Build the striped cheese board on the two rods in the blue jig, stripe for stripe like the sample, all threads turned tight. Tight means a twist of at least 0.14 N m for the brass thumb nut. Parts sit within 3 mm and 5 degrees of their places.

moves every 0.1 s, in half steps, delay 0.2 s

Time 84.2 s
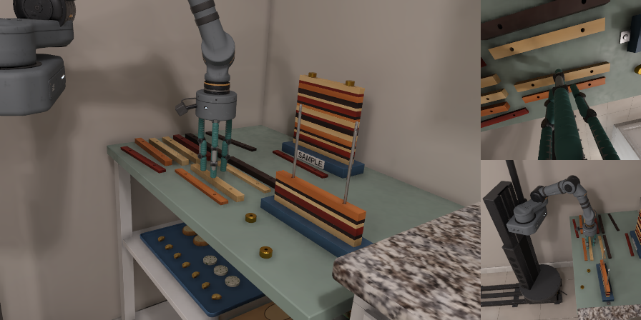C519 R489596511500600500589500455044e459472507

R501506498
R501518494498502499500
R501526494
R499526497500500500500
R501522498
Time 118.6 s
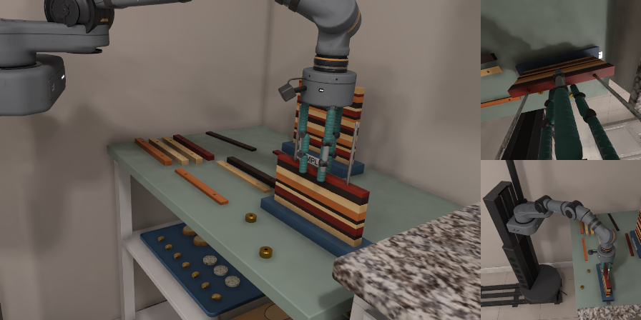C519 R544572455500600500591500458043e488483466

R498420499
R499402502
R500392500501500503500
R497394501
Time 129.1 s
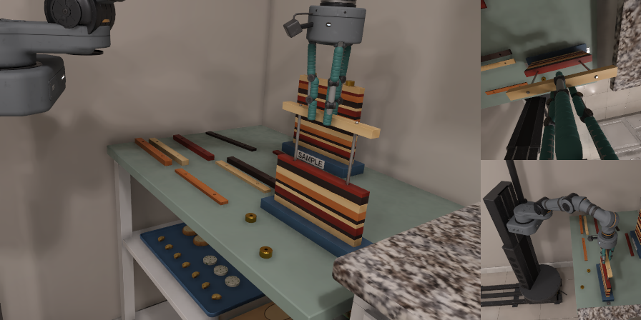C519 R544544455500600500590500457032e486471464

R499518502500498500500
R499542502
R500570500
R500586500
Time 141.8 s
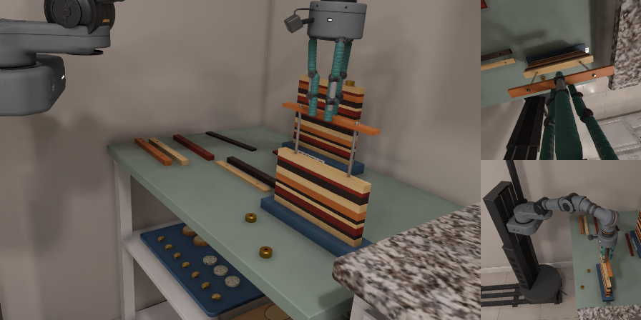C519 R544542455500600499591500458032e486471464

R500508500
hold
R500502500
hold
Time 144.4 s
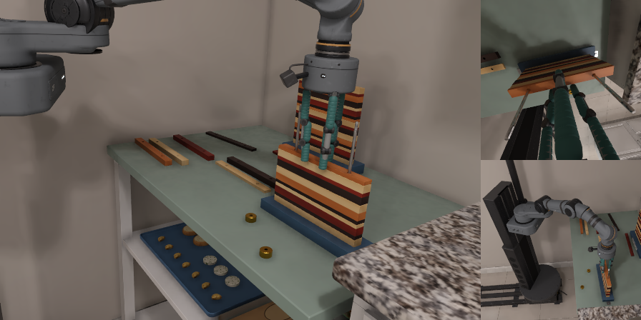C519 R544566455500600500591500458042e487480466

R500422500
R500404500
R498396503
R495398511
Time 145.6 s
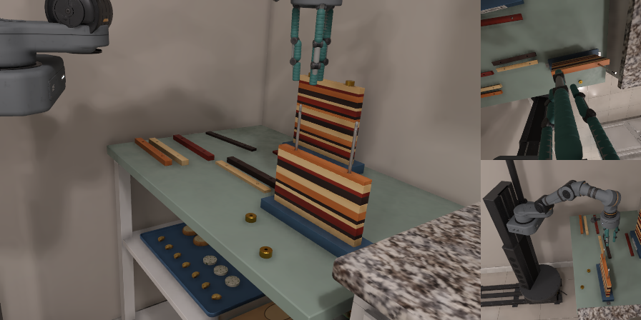C519 R538529480504600504591498459042e477460479

R477530599505496496500
R477534599505496496500
R474540595503498495500
R476544593504498493500e467510557
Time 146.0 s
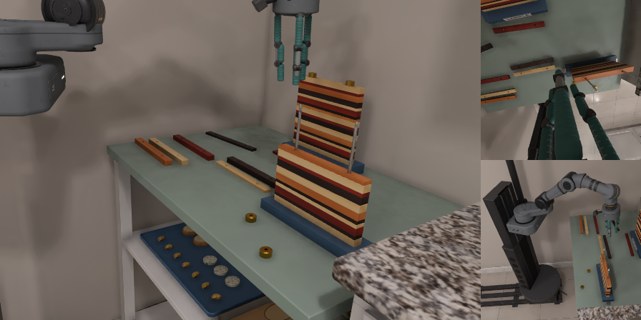C519 R532534502507599507592496461042e468457493

R476546593506498494500e471518555
R476546593506498494500
R476546593504498493500
R477544591503498495500
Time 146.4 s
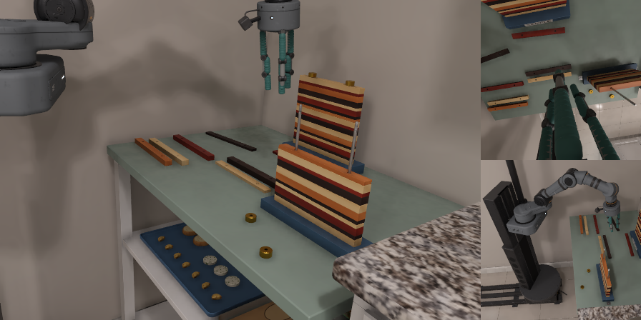C519 R527543523511599511593494463042e462459505

R476544593503496495500
R477546594504496493500
R477546594506498494500
R477546591506498494500
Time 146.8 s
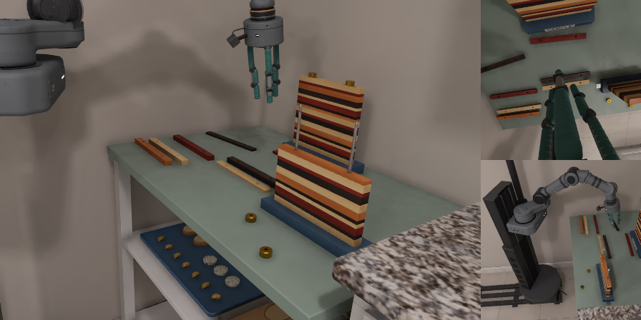C519 R521553544515598514593491464042e457463516

R476546593506498494500
R477544594504498493500
R477544594504496493500e482544552
R477546594504496493500e478546550
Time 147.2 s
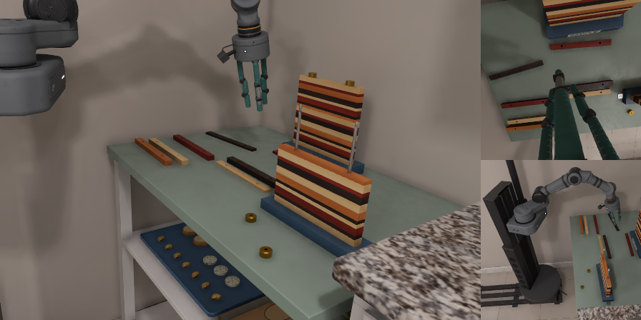C519 R516564564518597518593489465042e454470528

R476546593507498493500e478552550
R478546592507498493500e481550547
R478546592504498493500e484558549
R478546592504498493500
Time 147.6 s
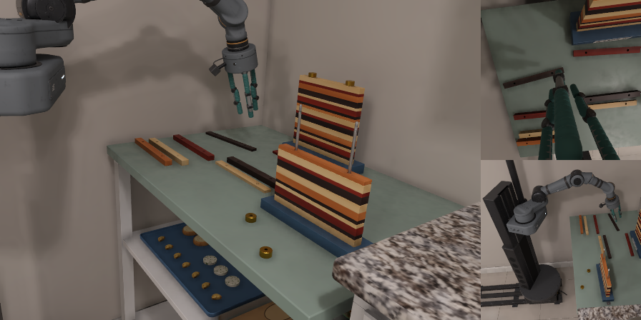C519 R511574585522595521593486466042e450480539

R480552586506496494500
R483556574506496494500
R492554544
R498546518
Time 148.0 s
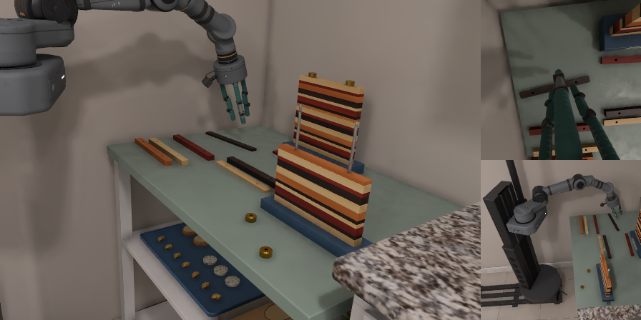C519 R505585605525594524593483468042e447494550

R503526502
hold
hold
hold
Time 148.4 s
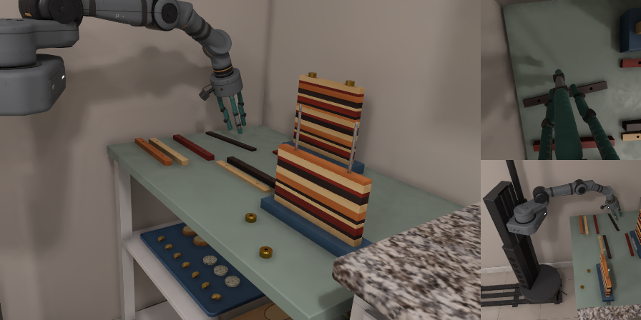C519 R504595612527593525593482468042e447504552

hold
hold
R503500499
hold
hold
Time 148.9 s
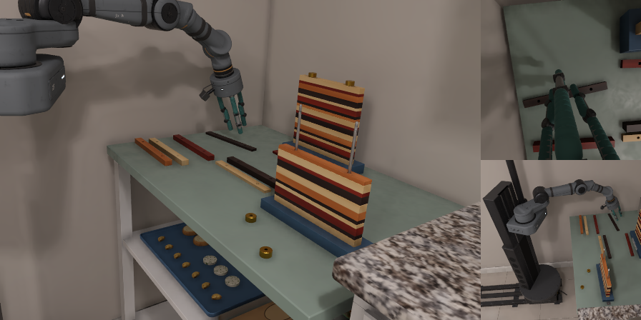C519 R504595611527593526593482468042e447504552

hold
R500512500
R500524500499500497500
R500526500
R497522501
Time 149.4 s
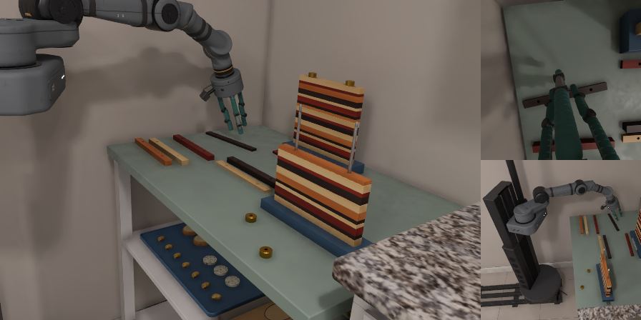C519 R504595611527593526593482468042e447505552

R500520500
R500516500
R494510494499500502500
R489504491498500503500
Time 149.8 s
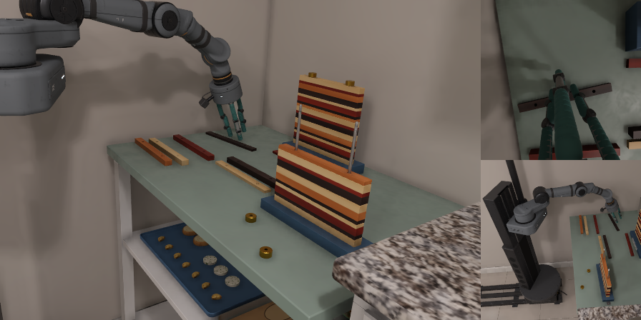C519 R504601611528593525593481468042e447509552

R485500486495500504500
R479502480493500507500
R472504473488500512500
R468504468485500517500
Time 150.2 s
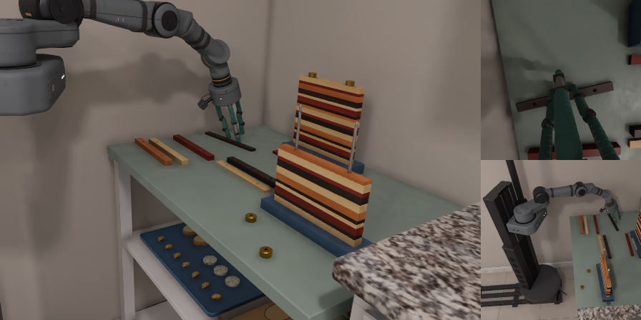C519 R502602609526594524593482469042e447508552

R466502467485500517500
R468502468486500515500
R471502475488500512500
R480500483492500509500
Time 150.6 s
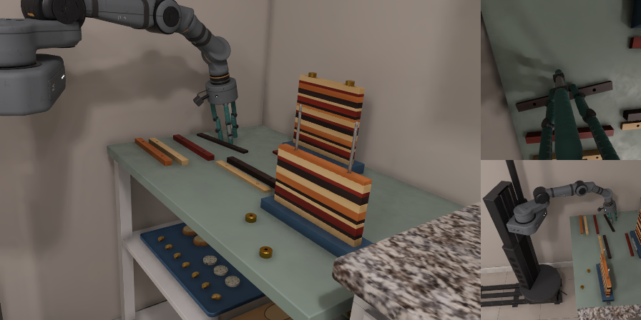C519 R496603603516598515595489470042e448506552

R489488491
R496474495498500503500
R482470487494500506500
R467474477489500510500
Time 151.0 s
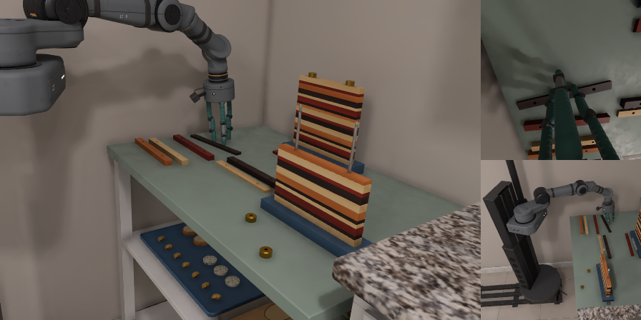C519 R491602599510599509595493471042e449504552

R462484474488500512500
R465492476488500512500
R479498485
hold
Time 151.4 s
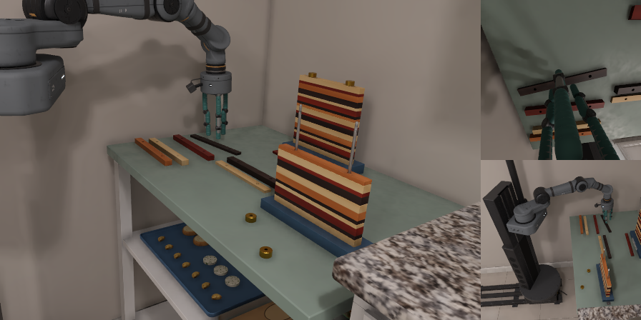C519 R485597595504600503596497471042e448498553

hold
hold
R504512498501500503500
R508522495
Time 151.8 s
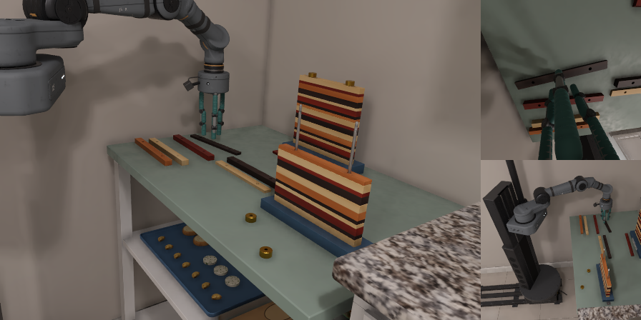C519 R483596593501600500596499471042e448497553

R508526495
R502524501
R499522502
R500518500
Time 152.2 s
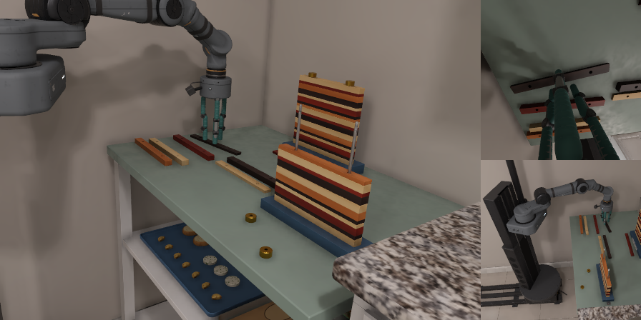C519 R484601592499600500596501471042e449501552

hold
R500502500
hold
R499500502500500500482
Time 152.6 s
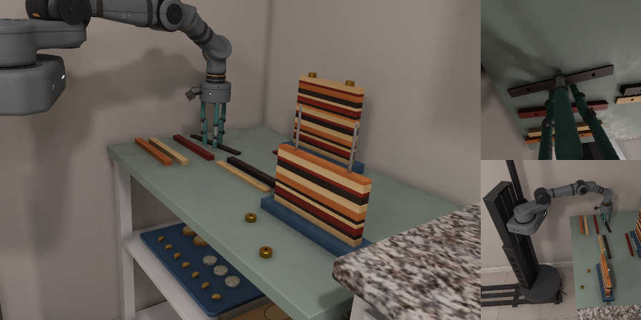C519 R484604593500600500596500471042e450504552

hold
hold
hold
R500500500
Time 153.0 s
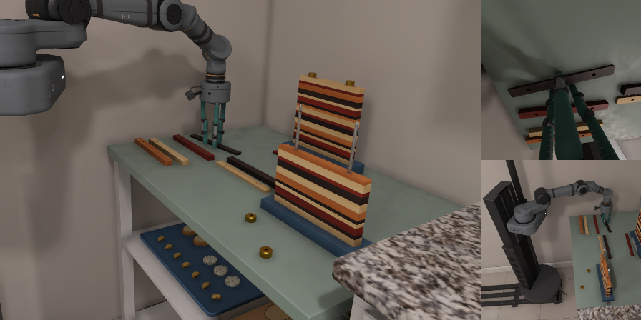C519 R484604593500600500596500471034e450504552

hold
hold
hold
hold
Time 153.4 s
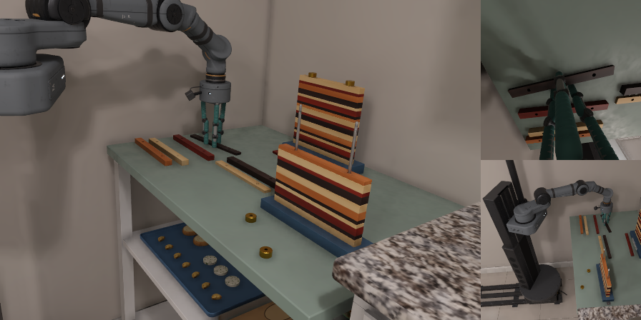C519 R484604593500600500596500471032e450505552

hold
R500476500
R502450497e491462499
R508432484
R515428465498502499500
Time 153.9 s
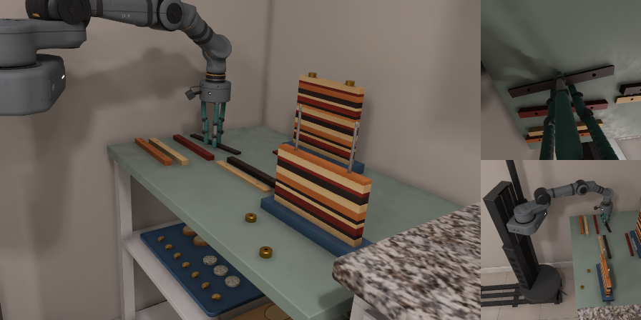C519 R484602593500600500596500471032e450503552

R525434440
R535444421499502502500
R537450413499504502500
R537452413
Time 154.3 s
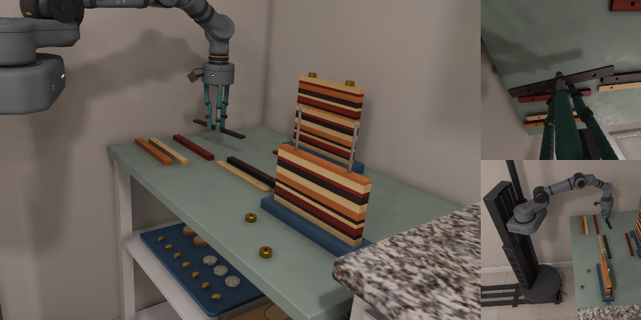C519 R487587585501600500596499470032e449487548

R537452413497502501500
R539452414497504501500
R540452412499504502500
R539452414
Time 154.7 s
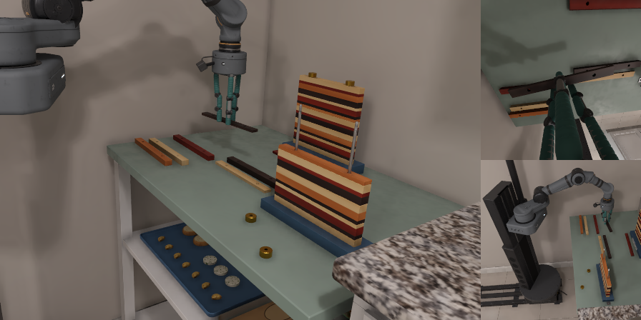C519 R496576566501600501595500469032e453474536

R539452414499502502500e515472446
R539452414499504502500
R538452415
R539452414498502499500
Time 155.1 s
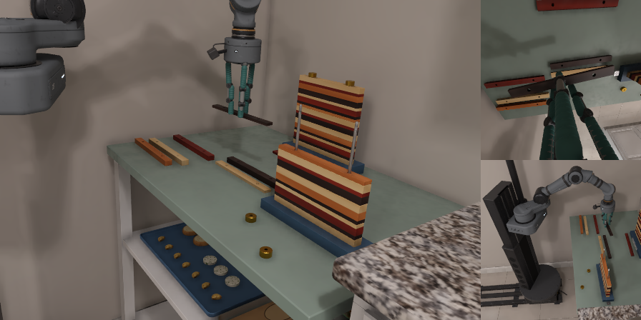C519 R505565547500600501594500466032e457465524

R539452414498504499500
R539452414
R538452415499502502500
R539452414499504502500
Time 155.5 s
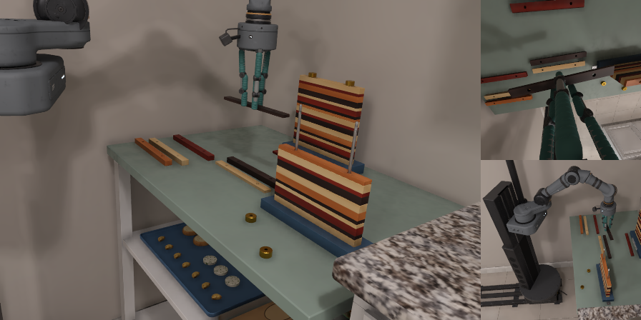C519 R513554528500600500593500464032e460459512

R539452414500504500500
R539454414
R540458412500502500500
R541462410500504500500
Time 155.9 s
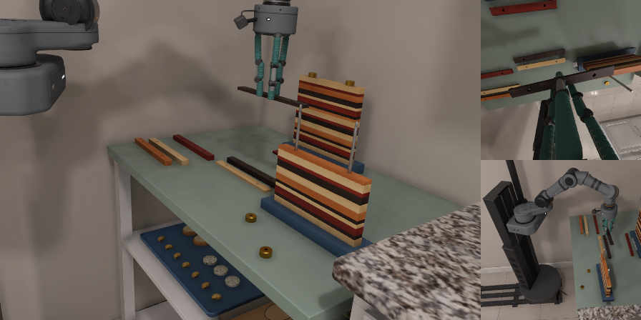C519 R522544509500600500592500462032e465456499

R542470409500504500500e536516442
R542478406e541524441
R543488404500502500500
R544494405500504500500
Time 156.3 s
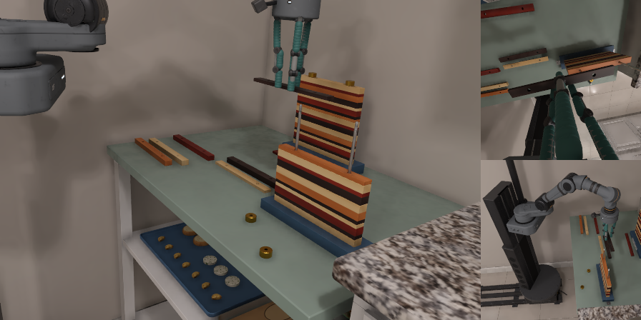C519 R531535489500600500592500460032e472457486

R545498403
R542500409501502498500
R534500427501502498500
R523498451
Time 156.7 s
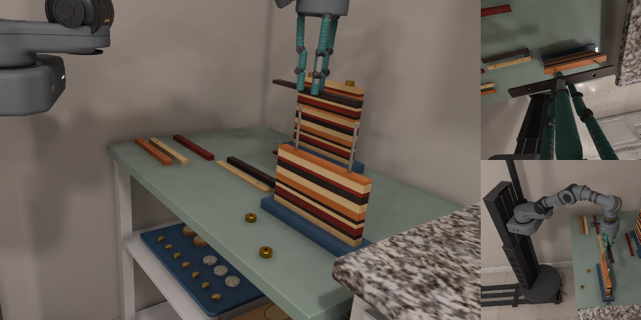C519 R540533467499600500591501458032e483464471

R512498477
R504500493
hold
hold
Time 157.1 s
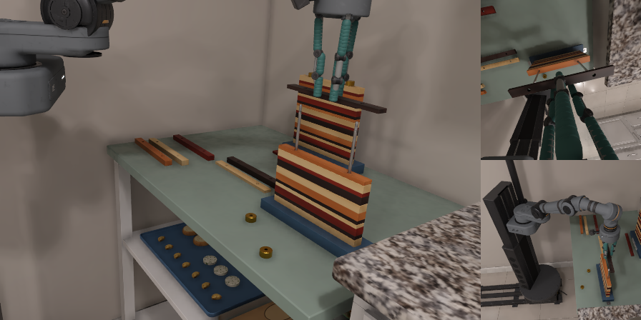C519 R546533455500600501591501457032e489472460

R494514494
R488528493498500499500
R492528498
R496524502
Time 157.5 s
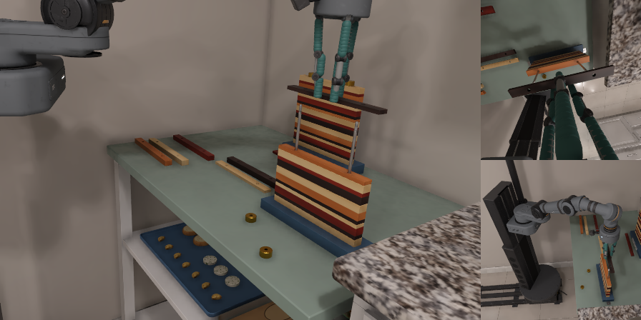C519 R545534455500600501591501458032e488471460

R501526498
R501526498
R500522500
R500516500
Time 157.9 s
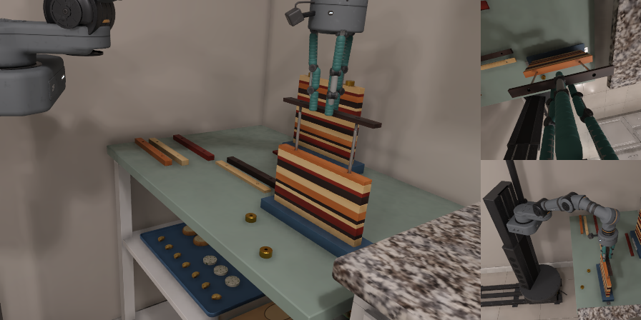C519 R544540455500600500591500458032e486469463

R500510500
hold
hold
hold
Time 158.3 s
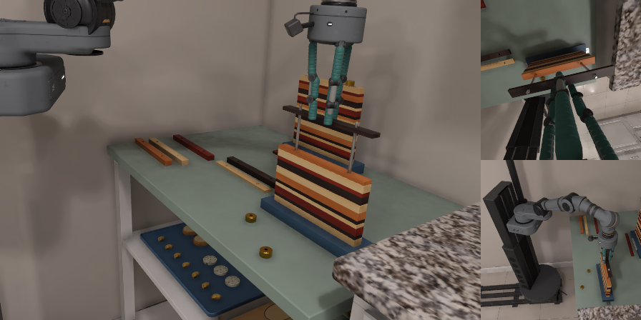C519 R544544455500600500591500458032e486470463

hold
R500516500e504512505
R500534500501500503500e507524504
R500556500
R500568500500500500500
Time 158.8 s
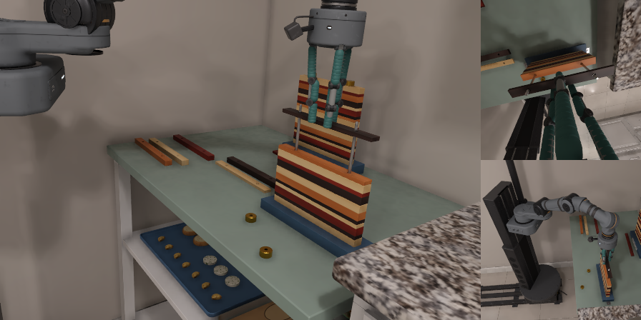C519 R544547455500600500591500458032e486471464

R499564502
R499550502
R500534500
R500522500
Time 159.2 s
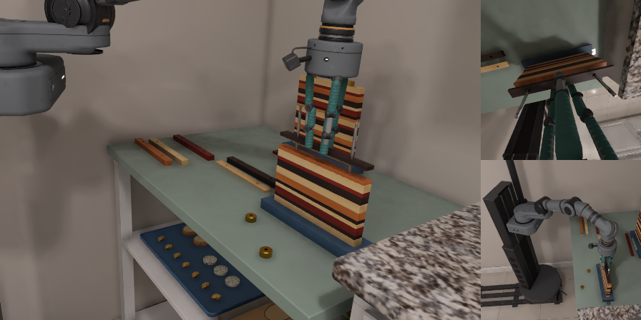C519 R544560455499600500590501457032e488477465

hold
R500502500
hold
hold
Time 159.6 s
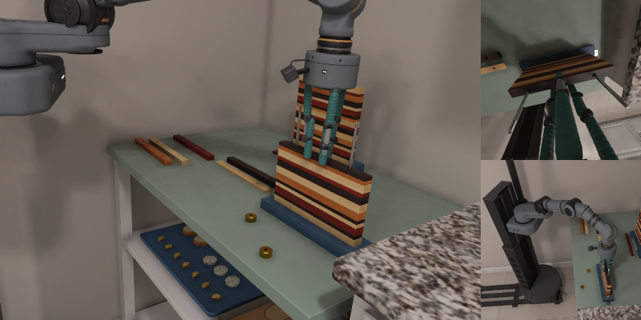C519 R544564455499600500591501457032e488479465

R501500498500500500511
hold
R500500500
hold
hold
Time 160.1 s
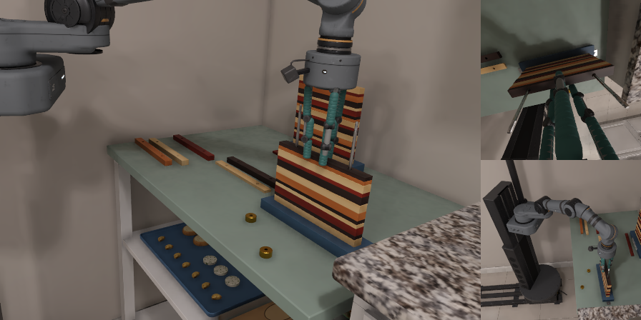C519 R544564454499600500590501457039e488479465

hold
R500476500
R501446498
R501418498
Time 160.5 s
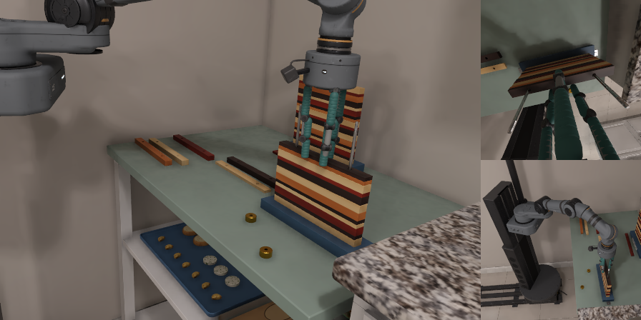C519 R544564455499600500590501457043e488479465

R498402503
R491396515500500500500
R480404532
R463432560e464454543
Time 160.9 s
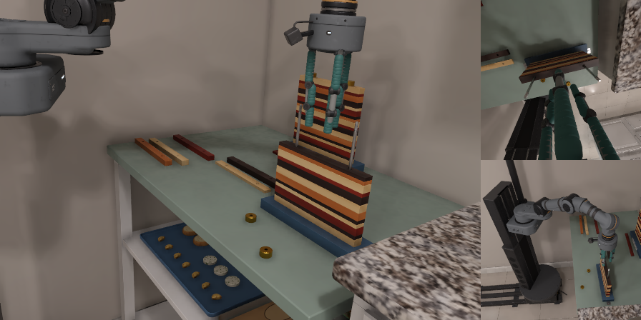C519 R544545455500600500590500457043e486471464

R450464582
R443488596
R441502595
R442512591
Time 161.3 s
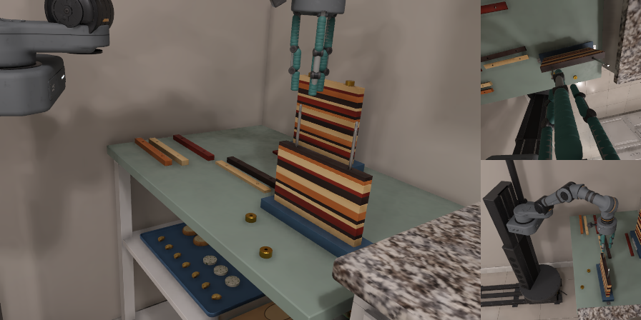C519 R536532469501600500591499458043e478460472

R442520591
R443530592
R445538589e455496562
R446544584500502500500
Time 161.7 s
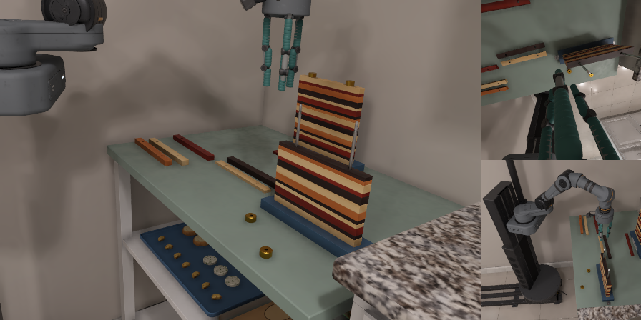C519 R523535490500600500590500457043e466453487

R447548582
R450548582
R449548583
R449548583
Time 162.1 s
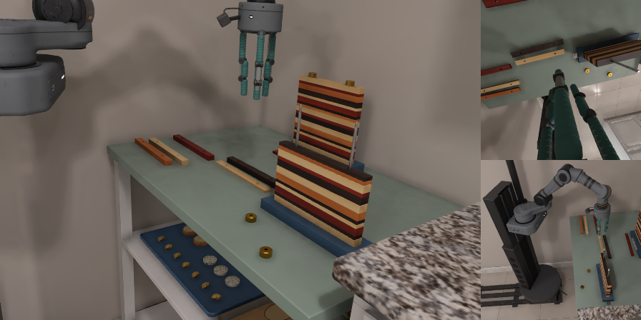C519 R511545508500600500590500457043e457452500

R449548583
R449550583
R450550582
R449548583
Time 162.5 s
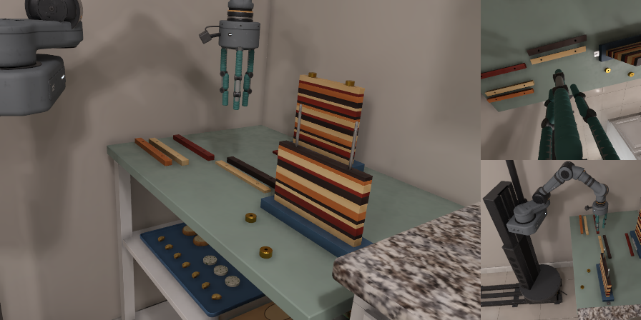C519 R499556527500600500590500456043e451454511

R449548583
R447550582e475532555
R449550583e473536556
R449548583
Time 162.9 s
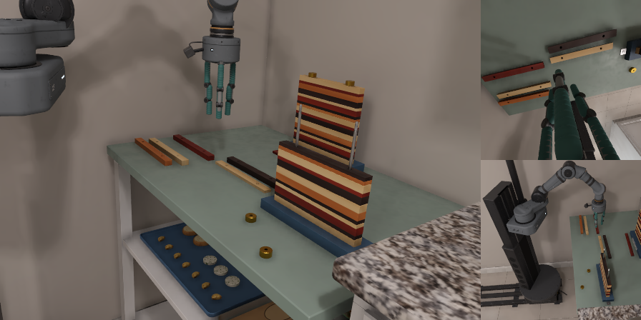C519 R488568545500600500590500457043e446458523

R449548583
R451548583
R450550582
R453556577501502498500
